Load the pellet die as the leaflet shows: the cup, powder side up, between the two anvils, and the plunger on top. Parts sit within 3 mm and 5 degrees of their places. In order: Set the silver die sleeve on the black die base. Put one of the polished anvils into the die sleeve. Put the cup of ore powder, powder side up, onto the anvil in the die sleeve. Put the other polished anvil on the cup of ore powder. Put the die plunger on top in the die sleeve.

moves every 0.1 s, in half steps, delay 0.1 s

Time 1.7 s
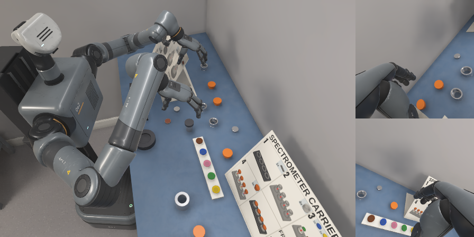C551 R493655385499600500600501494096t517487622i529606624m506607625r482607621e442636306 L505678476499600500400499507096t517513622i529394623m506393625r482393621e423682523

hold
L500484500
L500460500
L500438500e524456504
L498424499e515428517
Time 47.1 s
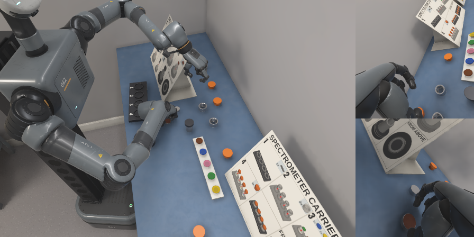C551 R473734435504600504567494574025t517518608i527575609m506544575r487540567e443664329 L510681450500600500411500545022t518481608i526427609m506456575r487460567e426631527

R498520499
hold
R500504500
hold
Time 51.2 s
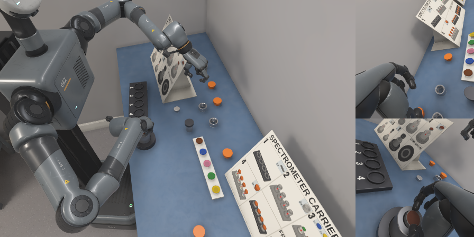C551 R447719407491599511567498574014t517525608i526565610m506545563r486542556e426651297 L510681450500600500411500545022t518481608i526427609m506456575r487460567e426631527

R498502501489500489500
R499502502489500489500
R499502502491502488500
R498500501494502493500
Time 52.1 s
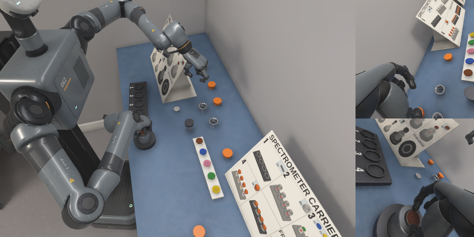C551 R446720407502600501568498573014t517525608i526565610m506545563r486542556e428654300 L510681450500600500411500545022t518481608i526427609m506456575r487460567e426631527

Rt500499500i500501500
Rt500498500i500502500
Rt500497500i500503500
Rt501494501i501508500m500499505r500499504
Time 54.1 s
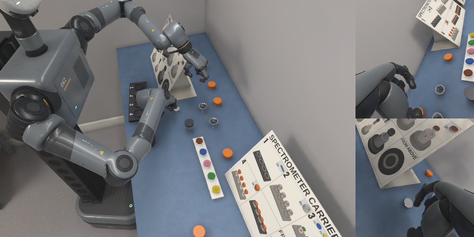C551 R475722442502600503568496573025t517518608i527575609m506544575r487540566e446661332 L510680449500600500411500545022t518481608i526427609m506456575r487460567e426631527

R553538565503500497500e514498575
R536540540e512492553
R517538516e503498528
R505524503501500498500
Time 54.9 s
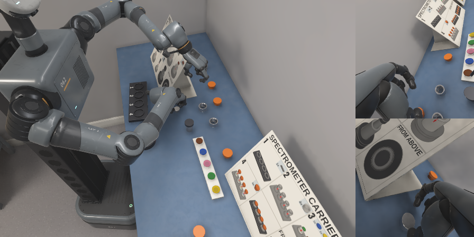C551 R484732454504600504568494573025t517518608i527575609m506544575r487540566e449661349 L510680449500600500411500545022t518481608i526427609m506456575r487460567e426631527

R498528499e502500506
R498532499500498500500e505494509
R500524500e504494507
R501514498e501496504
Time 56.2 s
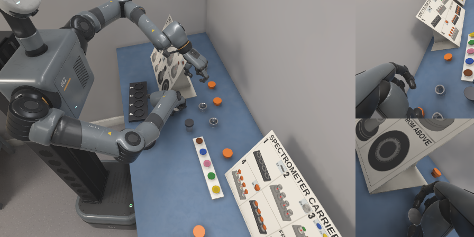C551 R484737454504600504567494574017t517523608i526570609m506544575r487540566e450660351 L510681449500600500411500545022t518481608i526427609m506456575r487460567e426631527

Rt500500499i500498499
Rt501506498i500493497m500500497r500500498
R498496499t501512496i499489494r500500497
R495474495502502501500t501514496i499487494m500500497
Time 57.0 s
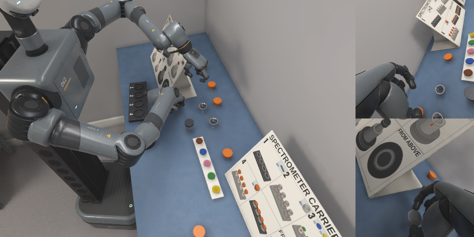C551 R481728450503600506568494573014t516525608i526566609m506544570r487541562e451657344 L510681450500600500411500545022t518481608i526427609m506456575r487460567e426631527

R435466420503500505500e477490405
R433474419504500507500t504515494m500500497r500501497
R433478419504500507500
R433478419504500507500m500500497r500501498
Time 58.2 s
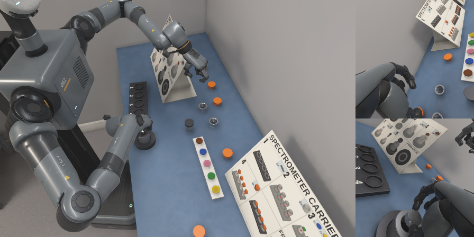C551 R446716407495599514569494573014t516525608i526566609m506545563r486543556e429645297 L510680449500600500411500545022t518481608i526427609m506456575r487460567e426631527

hold
R500500500
R500508500499500502500
R498514501
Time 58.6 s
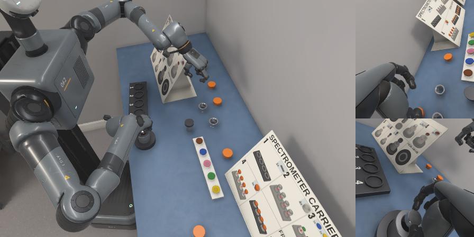C551 R446716407494599514569494573014t516525608i526566609m506545563r486543556e429644297 L510680449500600500411500545022t518481608i526427609m506456575r487460567e426631527

R498514501
R500510500
R499506498
R501502498
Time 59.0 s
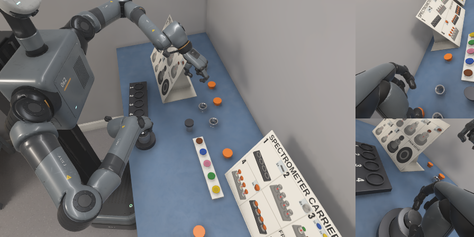C551 R446719407493599513569495573014t516525608i526566609m506545563r486543556e429646297 L510681449500600500411500545022t518481608i526427609m506456575r487460567e426631527

hold
R502500499
R500502500497500497500
R500502500494500493500
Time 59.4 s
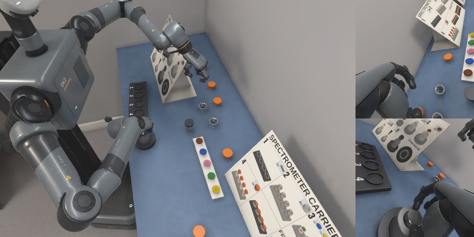C551 R446719407493599513569495573014t516525608i526566609m506545563r486543556e429646297 L510680449500600500411500545022t518481608i526427609m506456575r487460567e426631527

R498502501492500492500
R498502501491500490500
R499502502489500489500
R499500502489500489500
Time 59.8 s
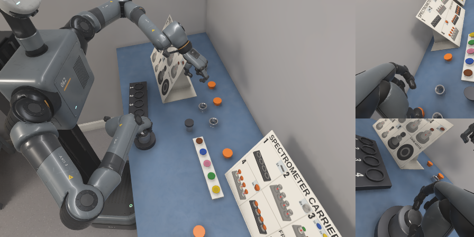C551 R446720407499600508568495573014t516525608i526566609m506545563r486543556e430648299 L510680450500600500411500545022t518481608i526427609m506456575r487460567e426631527

R498500501494500491500
hold
hold
Rt503512496i499488494
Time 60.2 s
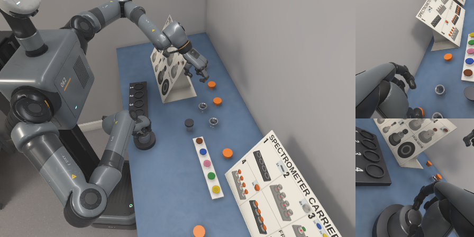C551 R446720407505600503568495573014t516525608i526566609m506545563r486543556e431650300 L510680449500600500411500545022t518481608i526427609m506456575r487460567e426631527

Rt501504499i499496499
Rt500499500i500501500
Rt500498500
Rt500497500i500502499
Rt500495500i500506500m500499503r500499503
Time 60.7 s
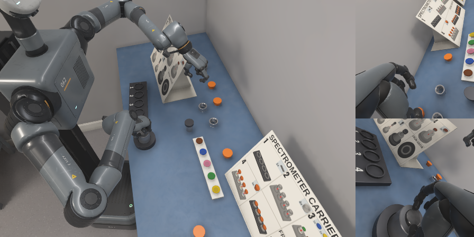C551 R446720407505600503568495573015t516524608i526567609m506545563r486543556e431650300 L510680449500600500411500545022t518481608i526427609m506456575r487460567e426631527

Rm500499507r500498506
R500500500500502500500t501498500m500499508r500497507
Rm500500506r500499506
Rm500500505r500500504
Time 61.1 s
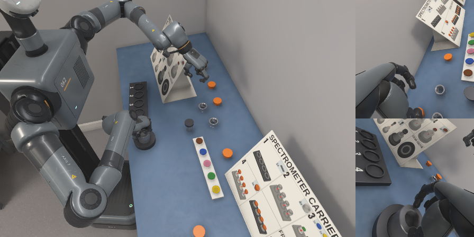C551 R446720407505600503569495573022t516519608i526572609m506543570r487540562e431650300 L510680449500600500411500545022t518481608i526427609m506456575r487460567e426631527

R502496499t500498500i500503500r500500503
R511482503t500494502i501507502r500500502
R529468507500502500500
R556468516501504502500t500496501i500504501
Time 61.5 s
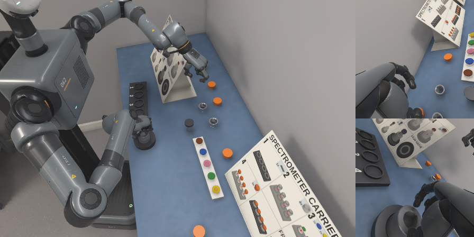C551 R447718407505600503569495572026t517517608i527576610m506543574r487540566e431649301 L510680449500600500411500545022t518481608i526427609m506456575r487460567e426631527

R581478524501506502500
R594486526500506500500e533496530
R596492526502506499500
R594494525502506499500
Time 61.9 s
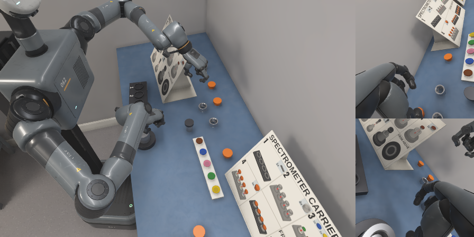C551 R463713412504600502571495570031t517513610i527580611m506543574r487540567e438646306 L510681449500600500411500545022t518481608i526427609m506456575r487460567e426631527

R594496525502506499500
R594498525502506499500
R592500525502506499500
R587510524500506500500
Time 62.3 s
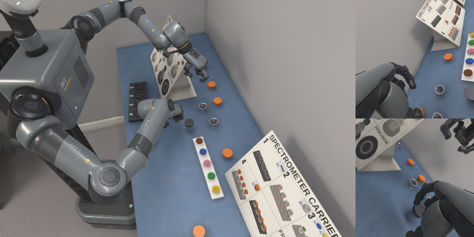C551 R483713417504600503574495567031t517513609i527580611m506543574r487540567e445646314 L510680449500600500411500545022t518481608i526427609m506456575r487460567e426631527

R576520519499506498500
R547530512501504498500
R520532505
R504522499
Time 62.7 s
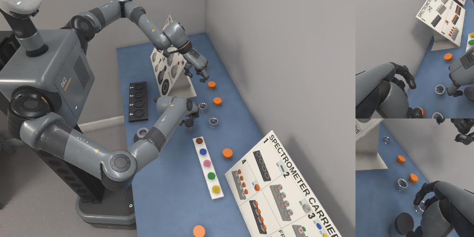C551 R499717422504600503577495564031t517513609i527580611m506543574r487540567e450647323 L510681450500600500411500545022t518481608i526427609m506456575r487460567e426631527

hold
hold
hold
R500516500500502500500
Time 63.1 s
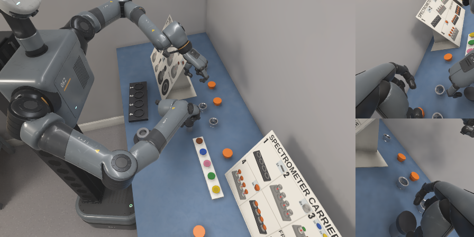C551 R500719422504600504577495563031t517513609i527580611m506543574r487540567e450648324 L510680449500600500411500545022t518481608i526427609m506456575r487460567e426631527

R498530499
R498534499
R498528499
R498516501
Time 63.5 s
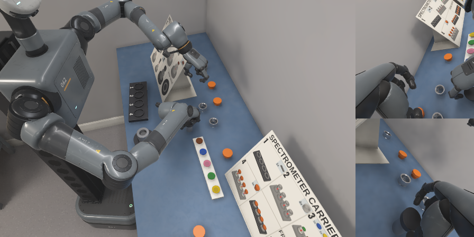C551 R500724422504600504578495563031t517513609i527580611m506543574r487540567e449650325 L510681449500600500411500545022t518481608i526427609m506456575r487460567e426631527

hold
R500500500
hold
Rt501503498i500497498
R500500500500502500500t500505498i499495498
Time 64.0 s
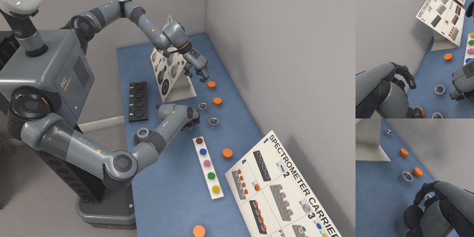C551 R499726422504600504578495563031t517513609i527580611m506543574r487540567e449651325 L510680449500600500411500545022t518481608i526427609m506456575r487460567e426631527

hold
Rt500505499i500496499
Rt500504500i500499500
Rt500501500i500497499
Rt501507498i500491497m500500498r500500498
Rt501514496i499485494m500500497r500500497
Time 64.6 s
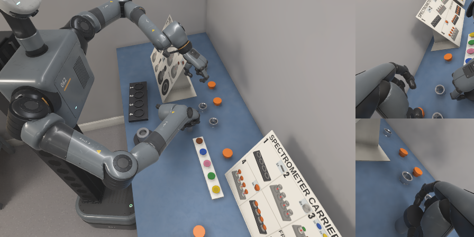C551 R499726422504600504578495562024t517519608i527575609m506543574r487540566e449652325 L510680449500600500411500545022t518481608i526427609m506456575r487460567e426631527

Rt502516496i499484494m500500497r500500497
R499494498t502517496i499484494m500500497r500500497
R495474497499498498500i499484494m500500497r500500497e497494490
R485452498499496498500t503517495m500500497r500500497
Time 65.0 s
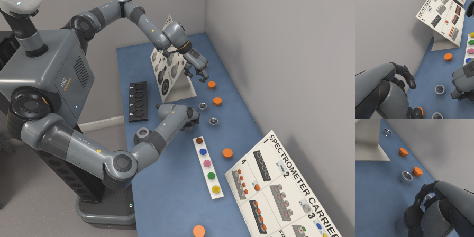C551 R499726421504600503578495562022t516519608i526572608m506544570r487540562e449651325 L510681450500600500411500545022t518481608i526427609m506456575r487460567e426631527

R459438492500490500500m500500497r500500497
R433436483500486500500
R415448477499486498500t504517494m500500497r500501497
R406462475500484500500
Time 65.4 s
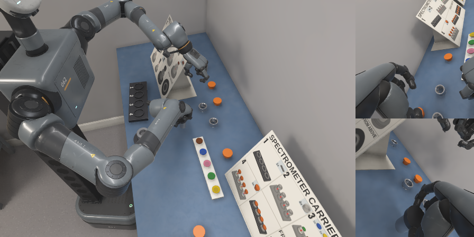C551 R489714419505600503573494568021t515520608i526572609m506544567r487540559e447646318 L510681450500600500411500545022t518481608i526427609m506456575r487460567e426631527

R402470475498484501500
R402472475498484501500m500501498r500501499
R403472476498484501500
R403474476498484501500
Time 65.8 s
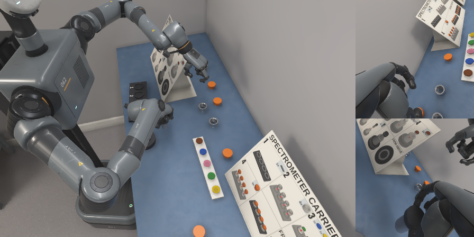C551 R469708413506600503564494576022t515520608i526572609m506544564r487542557e441642307 L510681449500600500411500545022t518481608i526427609m506456575r487460567e426631527

R406476475500486500500e465490464
R415482477500488500500e468492467
R435494482499490502500
R458506491
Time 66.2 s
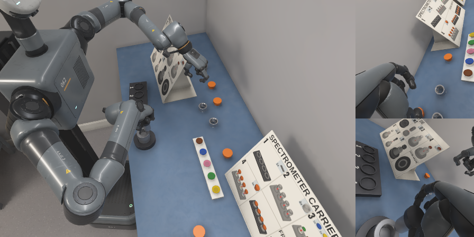C551 R450703408506600504557493582022t515520608i526572609m506545564r487542557e435639299 L510680449500600500411500545022t518481608i526427609m506456575r487460567e426631527

R481506497
R494500500500500500500
hold
hold
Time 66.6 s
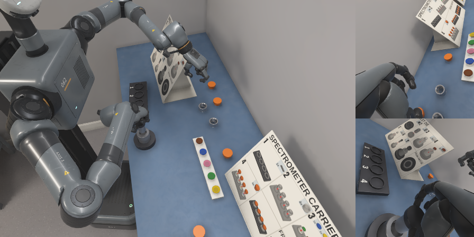C551 R446705407506600504556494583022t515520608i526572609m506545564r487542557e433639298 L510681450500600500411500545022t518481608i526427609m506456575r487460567e426631527

R500506500496500501500
R500516500494500502500
R500514500
R500508500t505517494r500501500
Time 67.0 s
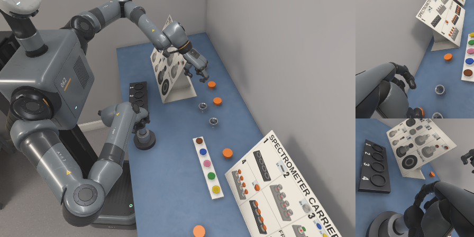C551 R446707407505600501556497583022t515520608i526572609m506545564r487542557e434640299 L510681449500600500411500545022t518481608i526427609m506456575r487460567e426631527

R498506501
R498508499
R499508498
R500512500
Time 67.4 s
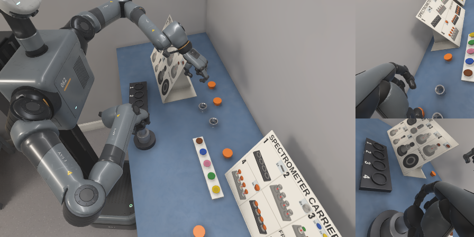C551 R446709407505600501556497583022t516520608i526572609m506545564r486543557e434641299 L510680449500600500411500545022t518481608i526427609m506456575r487460567e426631527

R499512502
R498510501
R500506500
R500504500
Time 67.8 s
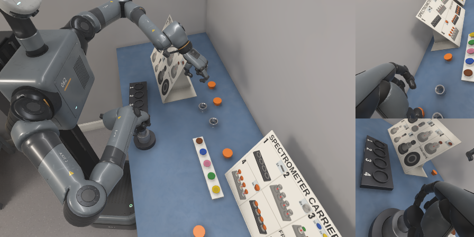C551 R446712407505600501556497583022t516520608i526572609m506545564r486543557e433643299 L510681449500600500411500545022t518481608i526427609m506456575r487460567e426631527

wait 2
R498502501t502509498i499492498
R498500501t501500500i500499500
R498498501t500499500i500501500
R500498500t500498500i500501500
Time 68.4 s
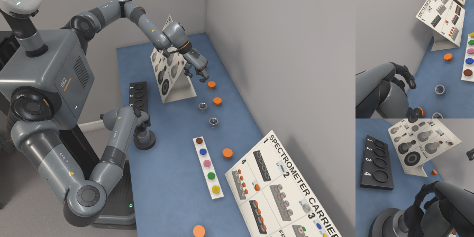C551 R446712407505600501556496583023t516519608i526573609m506545564r486543557e433643299 L510681449500600500411500545022t518481608i526427609m506456575r487460567e426631527

R500496500t500498500i500501500
R500492500t500497500i500502500
R499472498t501492505i501508505m500499504r500499504
R502448493t501494505m500499507r500499505
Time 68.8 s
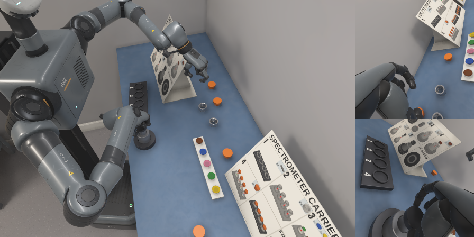C551 R446711407505600501556496583027t516516608i527575609m506545564r486543557e433643299 L510681449500600500411500545022t518481608i526427609m506456575r487460567e426631527

R512430476i500504504m500499507r500499505
R523426456m500500506r500499505
R531438438m500500504r500499504
R533458429m500501503r500499504
